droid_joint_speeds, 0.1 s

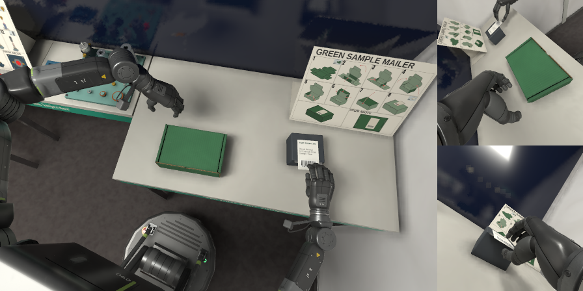R joints 8 36 3 74 -45 32 80, 564 -404 883, 77 28 -57, 54 19 82, 26, tips 15 27 124, 21 68 125, 4 68 125, -13 67 122, -28 70 109. L joints 97 36 -104 81 -68 58 144, 528 139 973, -5 17 -98, -28 94 18, 62, tips 15 -8 124, 21 -85 125, 4 -85 125, -13 -87 122, -27 -88 109. Torso joints 325. Base. Camera 249 -191 1715, 31 14 -94, 41 -91 0

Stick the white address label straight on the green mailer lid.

[0.14, -0.04, -0.08, -0.12, -0.02, 0.00, -0.03, 0.73, 0.000, 0.000, 0.000, 0.000, 0.000, 0.000, 0.000, 0.000, 0.000, 0.000, 0.000, 0.000, 0.000, 0.000, 0.000, 0.00, 0.00, 0.00, 0.00, 0.00, 0.00, 0.00, 0.35, 0.000, 0.000, 0.000, 0.000, 0.000, 0.000, 0.000, 0.000, 0.000, 0.000, 0.000, 0.000, 0.000, 0.000, 0.000, 0.000, 0.000, 0.000, 0.00]
